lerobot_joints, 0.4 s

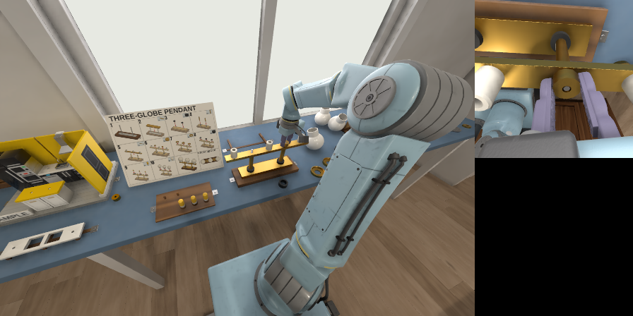R joints 66 19 51 106 -37 74 -46, 451 -187 1018, 0 0 -100, 28 -96 0, 25. Torso joints 437. Base. Camera 18 159 1429, 69 -23 -69, -32 -95 0
{"j1.pos": 65.8, "j2.pos": 18.9, "j3.pos": 50.7, "j4.pos": 105.8, "j5.pos": -37.0, "j6.pos": 73.9, "j7.pos": -45.6, "grip.pos": 35, "t1.pos": 437.2, "forward.pos": 0.0, "left.pos": 0.0, "turn_left.pos": 0.0}

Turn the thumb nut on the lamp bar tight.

{"j1.pos": 58.3, "j2.pos": 18.3, "j3.pos": 41.7, "j4.pos": 103.8, "j5.pos": -33.9, "j6.pos": 73.9, "j7.pos": -0.7, "grip.pos": 11, "t1.pos": 436.7, "forward.pos": 0.0, "left.pos": 0.0, "turn_left.pos": 0.0}
